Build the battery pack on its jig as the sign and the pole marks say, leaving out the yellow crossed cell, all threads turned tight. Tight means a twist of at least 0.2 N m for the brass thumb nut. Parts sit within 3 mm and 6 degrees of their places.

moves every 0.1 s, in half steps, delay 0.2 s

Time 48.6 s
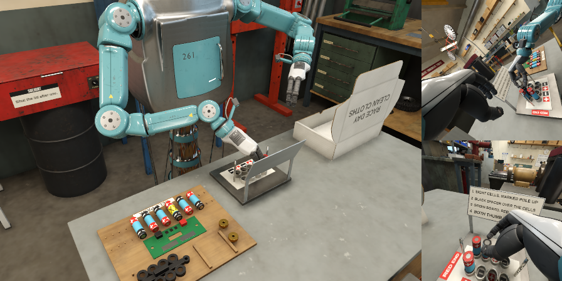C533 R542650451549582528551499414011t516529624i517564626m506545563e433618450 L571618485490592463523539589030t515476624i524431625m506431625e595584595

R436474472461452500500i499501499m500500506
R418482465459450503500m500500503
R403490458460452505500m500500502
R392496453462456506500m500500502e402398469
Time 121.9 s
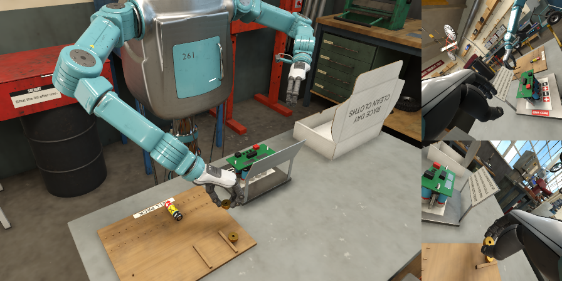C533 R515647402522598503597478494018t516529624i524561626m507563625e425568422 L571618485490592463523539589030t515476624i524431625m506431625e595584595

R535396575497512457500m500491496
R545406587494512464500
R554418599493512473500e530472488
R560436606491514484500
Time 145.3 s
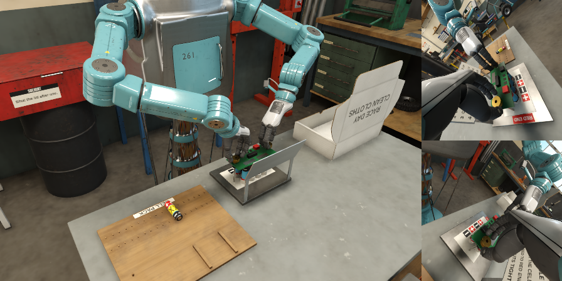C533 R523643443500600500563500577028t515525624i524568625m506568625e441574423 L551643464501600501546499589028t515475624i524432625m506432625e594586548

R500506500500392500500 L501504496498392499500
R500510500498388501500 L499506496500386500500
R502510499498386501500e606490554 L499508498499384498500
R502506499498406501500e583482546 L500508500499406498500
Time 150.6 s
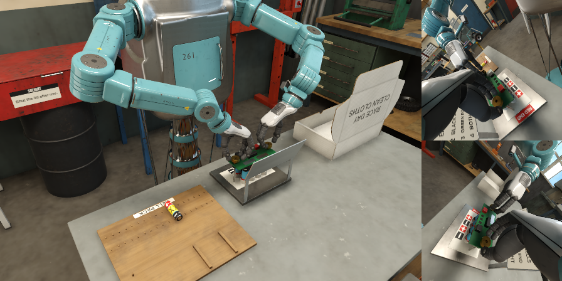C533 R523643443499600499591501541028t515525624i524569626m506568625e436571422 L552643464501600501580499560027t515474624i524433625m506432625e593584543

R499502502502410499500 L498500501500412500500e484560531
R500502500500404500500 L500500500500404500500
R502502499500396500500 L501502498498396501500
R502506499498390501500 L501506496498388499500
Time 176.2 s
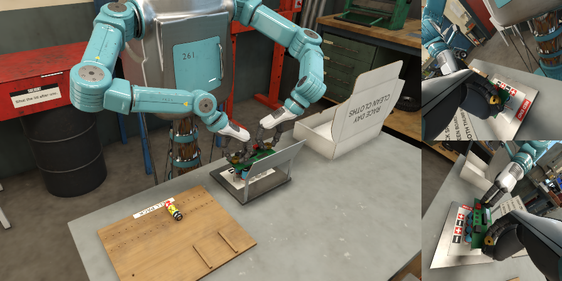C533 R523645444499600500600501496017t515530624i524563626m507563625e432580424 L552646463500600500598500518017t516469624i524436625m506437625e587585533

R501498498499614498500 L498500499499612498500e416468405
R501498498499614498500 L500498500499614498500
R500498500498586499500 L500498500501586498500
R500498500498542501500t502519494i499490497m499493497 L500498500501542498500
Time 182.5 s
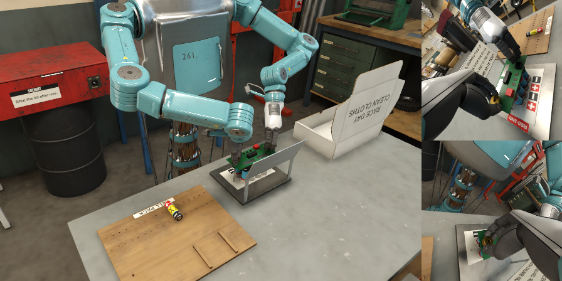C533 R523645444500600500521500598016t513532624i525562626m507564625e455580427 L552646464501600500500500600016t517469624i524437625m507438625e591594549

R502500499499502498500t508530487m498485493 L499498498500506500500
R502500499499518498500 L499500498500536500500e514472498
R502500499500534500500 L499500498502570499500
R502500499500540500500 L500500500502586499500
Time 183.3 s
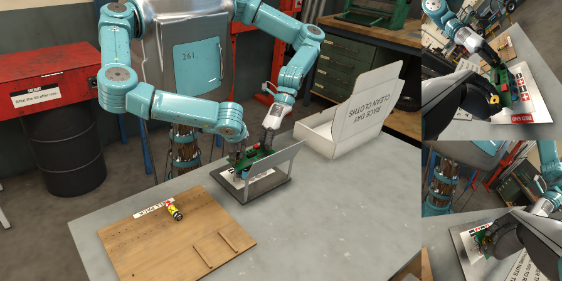C533 R523645444500600500548500588016t515532624i525562626m505562625e447580425 L552646464500600501554499584016t517469624i524436625m505438625e595584547

Lt498478492m500510496
R502498499500500500500 L498498501500502500500t499475490i498511496m499511495
Lt499472488i498513495m499513494
Lt499471488i498514495m499514494
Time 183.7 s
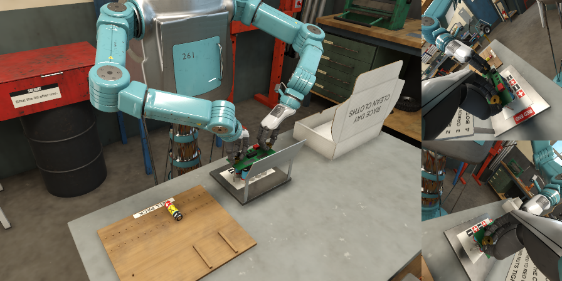C533 R523645444500600500559500581015t514532624i526562626m505562624e443579424 L552645463500600500575500566017t516469624i524436625m507438625e594584544

R502500499498522501500 L500498500500510500500
R502500499498554501500 L500500500500526500500
R500500500500576500500 L500500500500538500500
R500500500500580500500 L500498500500540500500
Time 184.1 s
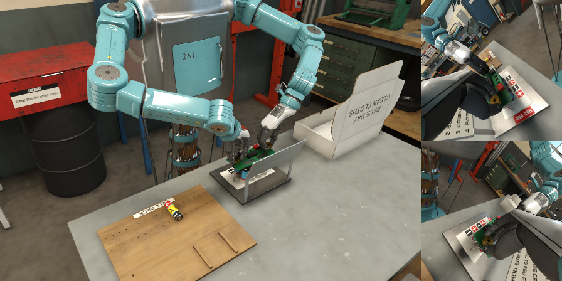C533 R523645444500600499568501573015t514532624i526562626m505562624e442578424 L552645464500600500579500562016t516469624i523436625m505438625e593584543

R500500500500576500500t508530487i495481493e466500499 L499498498500538500500
R502500501501572498500e465540510 L500498500500536500500
R502500499501556498500e475550513 L500498500500528500500
R501498498499528498500
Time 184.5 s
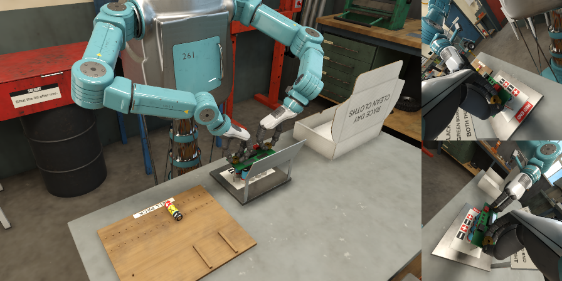C533 R523645444499600499596501527015t513531624i526561626m505562624e434576423 L552645463500600500593500538016t516469624i523436625m505438625e591585538

Lt497471487
Rt510531486m501488495
R501500498500502500500
R502500499501528502500e495534514 L500500500500528500500
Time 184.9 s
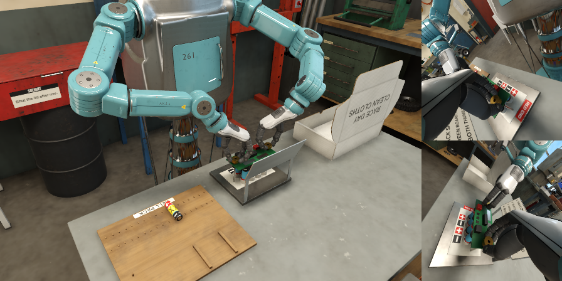C533 R523645444501600500600500509015t513531624i525561626m505562624e430582425 L552645463500600500596500529016t517468624i523436625m505438625e589585536

R502500499501570502500e496576532 L500500500500572500500
R501500498500576500500 L498498501500576500500t496472488
R501500498499546498500 L498498501500542500500
hold
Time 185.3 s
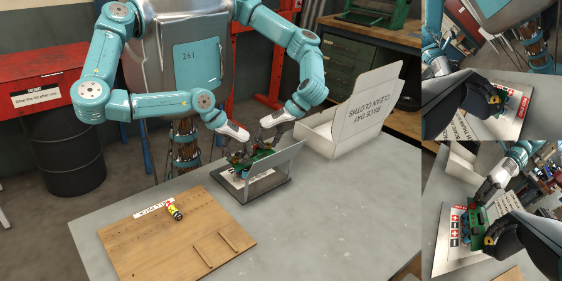C533 R523645444500600500598500479016t512531624i525561626m507563625e430589428 L552646463500600500600500499016t517468624i523436625m505438625e586585530

Rt512532486
hold
R501498498498514501500 L500500500502526499500
R501498498500536500500t514532486 L500500500499570498500t495472488
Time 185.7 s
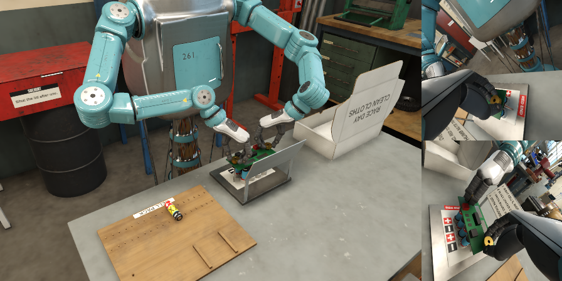C533 R523645444501600500595499468016t512531624i525560626m507563625e430594430 L552645463500600500599500488016t517468624i523436625m505438625e582584525

R501500498500552500500 L498500501499602498500e423476415
R501500498501558502500 L500500500500614500500
R501498498501546502500 L500498500502592499500
R499500498498524501500 L501498502501548498500
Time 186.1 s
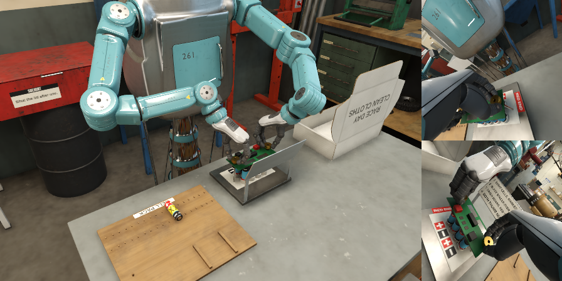C533 R524645444501600500583499444016t512531624i525560626m507563625e433597432 L552645463500600500580500440016t517468624i523436625m505438625e573582515

R499500498498510501500t517532486 L504500505501514498500t497472488i498516494m501509495
Ri495482492 Lt505474490i498519494m501509496
Lt513483494i498515496m500509496
Rt510517495i497491497m499493497 Lt510493498i499511497m499508497
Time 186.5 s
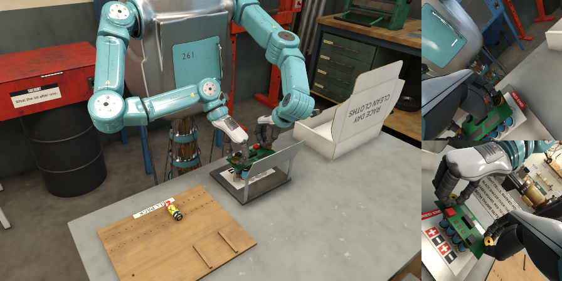C533 R523645444501600500573499432015t510531624i526560626m507563625e436601434 L550645463499600501557501418000t505450616i523438624m506445622e562580507

Rt499500500i499500500m500499500 L514502498499500496500t507506503i500503498m499500499
Rt500499500i500501500m500501500 Lt503521507i500495500m500491501
Rt501499500i500502500m500501500 Lt502526507i500492500m500488501
Rt501499500i500501500m500502500 Lt504531508i500492501
Rt501498500i499502500m500503500 Lt508529506i501496500
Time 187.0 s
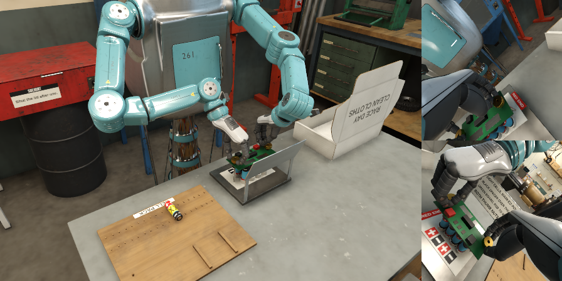C533 R523645444501600499573499432019t509529624i526562626m507564626e436601434 L550645463499600500556501417000t506449616i523437625m506440625e563580507

R502494499t503494500i499508499m500506500 L504502501t513522503i500499500
R501484502t505494500i498507499m500504500 L496486499500498500500t507503501
R499476502499498498500t505497500i498504500m500501500 L493476498501498502500t502494500
R501476502t502500500 L493474498t499492500
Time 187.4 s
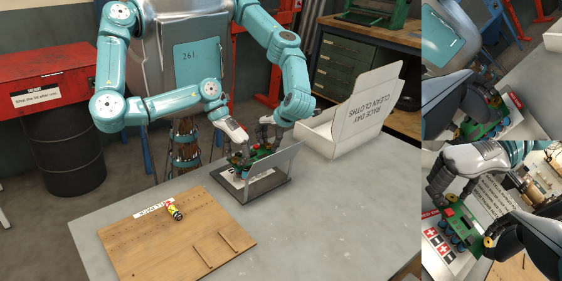C533 R524645444500600500573499431026t511526624i526566626m507568625e437601434 L552645463500600500557500418037t514483624i524430625m506431625e563580507

R500482500 L496482499
Rt500501500 L498492501t499498500
L500498500
hold
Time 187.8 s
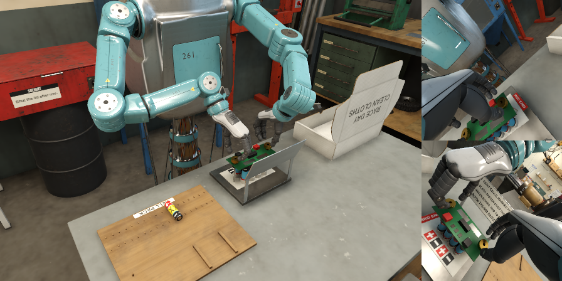C533 R524640444501600499573499432031t515523624i524570626m507569625e437599433 L550640463499600500557501418031t516477625i523430625m506431625e564578508

Lt500499500
R500498500500492500500 L502500501500480500500
R500498500501476502500 L509500504500440500500e553504535
R500498500501466502500 L511500503499412498500
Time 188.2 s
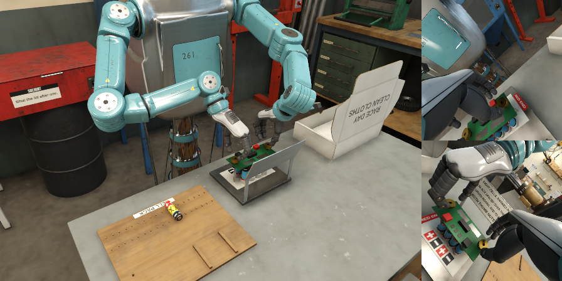C533 R524640444501600499573499432031t515524624i524570626m507569625e437599433 L550640463499600500557501418031t515476625i523430625m506431625e564578508

R500500500501464502500 L509500502500402500500
R500500500500462500500 L502500501501402502500
R499500498500462500500 L501498502500402500500e567512585
R499500498502464499500 L501498502500402500500
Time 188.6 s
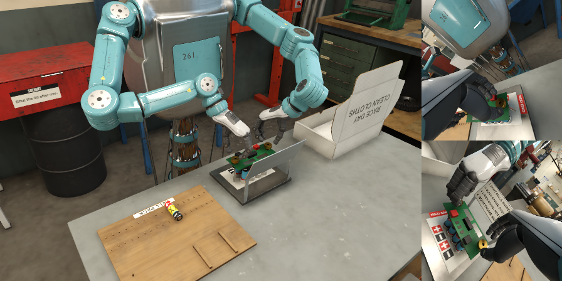C533 R524640444500600500586500449031t515524624i524570626m507569625e433596431 L552640463500600500592500460030t515476625i523430625m506431625e578580518

R500500500502464499500 L501500502501402502500
R500500500500464500500 L500500500498404501500e544494575
R500500500500466500500e495476489 L498500501498408501500
R498500501500466500500 L498500501501410502500
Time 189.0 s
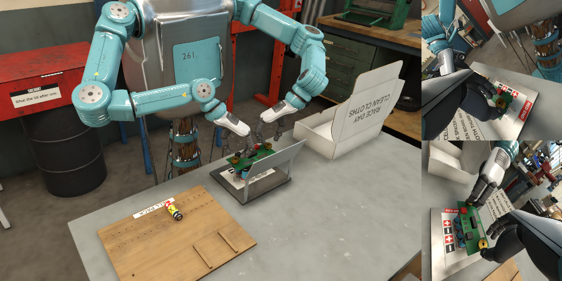C533 R524640444500600500597500474031t515524624i524570626m507569625e429592429 L552640463500600501595499530030t515476625i523430625m506431625e590582535

R498500499500468500500 L498500501501412502500e510518543
R500500500500468500500 L496500501501414502500e490562540
R502500499500466500500 L500500500500410500500e479574529
R500500500500464500500 L502500499499404498500
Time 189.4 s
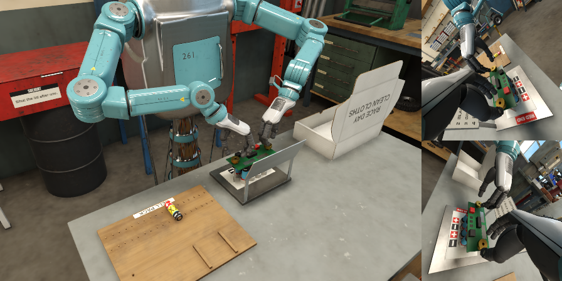C533 R523640444500600500600500499030t515524624i524570626m507569625e428588427 L552640464500600501557499582030t515476625i523431625m506431625e596581547

R500502500500462500500 L501500498499400498500
R499498498500466500500 L501498498500406500500
R499500498500478500500 L501500498498440501500
R500500500 L500502500499478498500
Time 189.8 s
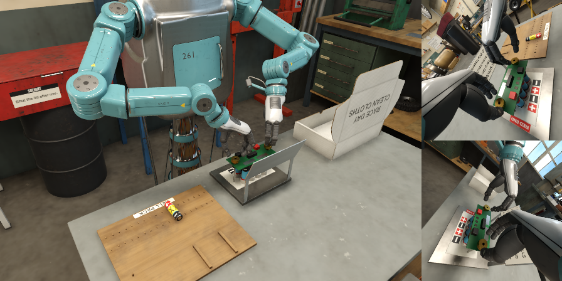C533 R523640444501600500597499525030t515524624i524570626m507569625e430585426 L551640464499600501492499600030t515476625i523431625m506431625e590594549

hold
L500500500
hold
R500508500501500502500 L498508501
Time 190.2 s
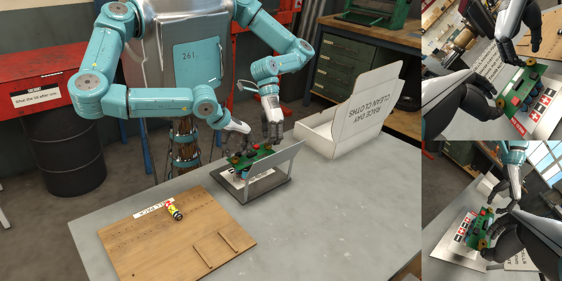C533 R523640444501600500594499534030t515524624i524570626m507569625e430584425 L551640464500600500466500594030t515476625i523431625m506431625e587598546

R499518502 L499516502499498498500
R499526502 L499526502
R500526500 L500528500
R500518500500502500500 L500518500
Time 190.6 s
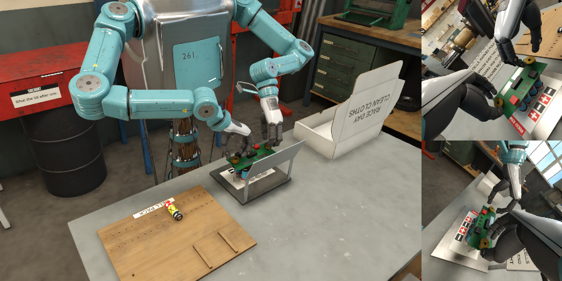C533 R523642444500600500594500534030t515524624i524570626m507569625e431585426 L551642464500600500466500594030t515476625i523431625m506431625e587599546

L500506500
hold
hold
hold
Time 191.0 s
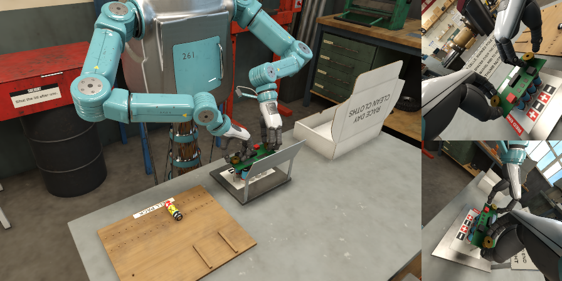C533 R523645444500600500594500534030t515524624i524570626m507569625e431587426 L551645464500600500466500594030t515476625i523431625m506431625e586600547

Rt500502500i500496500m500497500 L500500500500502500500t500497500i500502500m500503500
R500500500500502500500t500504500i500494500m500495500 Lt500494500i500504500m500505500
Ri500494500m500495500 L500500500500502500500m500505500
R500500500500502500500t500504501i500494500m500495500 Lt500495500i500504500m500505500
Ri500498500m499500500 L500500500500502500500t499500500i500504501m500500499
R498500501500508500500t501500500i500498499m500498499 L500500500500508500500t500494499i500501500m500503499
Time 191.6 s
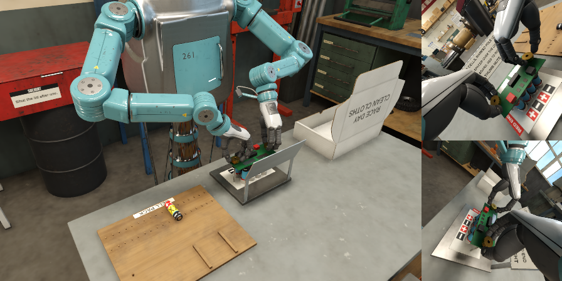C533 R523645444500600500594500533023t515527624i524565626m507565626e431587426 L551645464500600500467500594022t515471625i523434625m506434626e586600547

R498502501499536502500t501511496i499492497m500493497 L500500500502536499500t501482494i499506498m500509497
R498502501499564502500t502523492i498486496m499487495 L500500500502566499500t503471488i498512495m499514494
R498500501500572500500t503530488i497483494m499483493 L500500500501572502500e533456516
R499498498499564498500t505529488 L500498500499562502500t501472488i498514495m500514494
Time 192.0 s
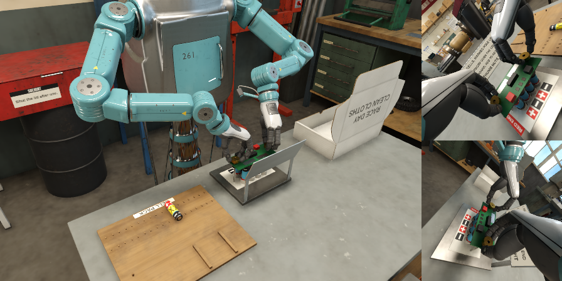C533 R523645444499600500598501522019t515529624i524563625m507564625e430587427 L551645464501600501478500598019t516469625i524435625m506435625e587599548

R499498496499550498500t509529488i497485494m499482492 L499498498499548502500t498472488i498516495m500514494
R499498496499540498500t511529488 L497498497500538500500t496471487i498517494
R499498496498530501500t513529488 L496498499500528500500
R498498494498522501500 L496498499500522500500t493471487
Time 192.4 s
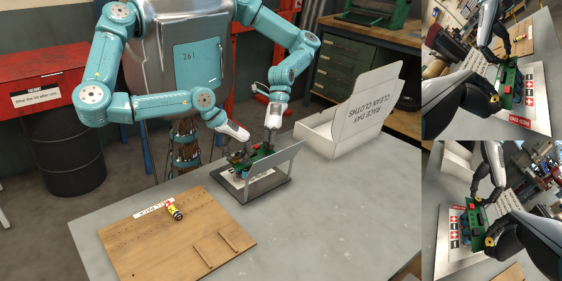C533 R523645445500600501597501477015t508531623i525559625m507564626e429593429 L552645464500600500522500597015t522467624i523435625m505438624e593591551

R498498494500516500500t515529488m498480491 L496498499500516500500t491472487m501511495
R498498494500512500500 L496496499500512500500
Lt490472488
hold
